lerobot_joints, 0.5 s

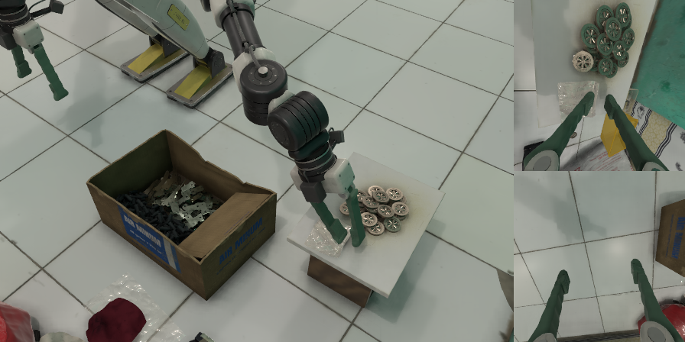R joints 48 -1 -50 95 2 -96 48, 435 10 232, 0 0 -100, 0 100 0, 124. L joints 45 7 53 78 24 -56 -72, 346 780 187, -2 50 -87, -4 87 50, 22. Torso joints 21. Camera 833 939 900, -53 -40 -74, -60 80 0
{"right_j1.pos": 48.4, "right_j2.pos": -0.8, "right_j3.pos": -50.0, "right_j4.pos": 94.7, "right_j5.pos": 1.8, "right_j6.pos": -96.0, "right_j7.pos": 48.3, "right_grip.pos": 100, "left_j1.pos": 44.9, "left_j2.pos": 6.5, "left_j3.pos": 52.8, "left_j4.pos": 78.2, "left_j5.pos": 23.9, "left_j6.pos": -56.3, "left_j7.pos": -71.8, "left_grip.pos": 18, "t1.pos": 20.6}

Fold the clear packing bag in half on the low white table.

{"right_j1.pos": 48.5, "right_j2.pos": -0.8, "right_j3.pos": -50.0, "right_j4.pos": 94.7, "right_j5.pos": 1.8, "right_j6.pos": -96.0, "right_j7.pos": 48.3, "right_grip.pos": 100, "left_j1.pos": 43.4, "left_j2.pos": 5.8, "left_j3.pos": 49.7, "left_j4.pos": 85.0, "left_j5.pos": 30.4, "left_j6.pos": -62.9, "left_j7.pos": -72.0, "left_grip.pos": 18, "t1.pos": 20.6}
